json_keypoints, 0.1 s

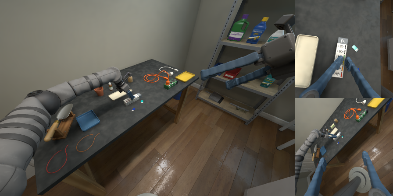R 420 -213 1255, 47 49 -73, 27 -87 -41, 124. L 714 164 916, 27 -30 -91, -72 -69 2, 8. Camera 104 5 1435, 76 5 -65, 6 -100 0
{"right": {"points": [363.4, -272.1, 1342.5, 400.6, -150.5, 1284.1, 439.9, -276.0, 1225.4]}, "left": {"points": [681.7, 200.0, 1026.0, 703.8, 153.8, 916.5, 724.0, 173.2, 916.0]}}

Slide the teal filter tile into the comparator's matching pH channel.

{"left": {"points": [682.1, 200.1, 1038.0, 700.8, 151.7, 928.4, 727.1, 175.3, 928.2]}}
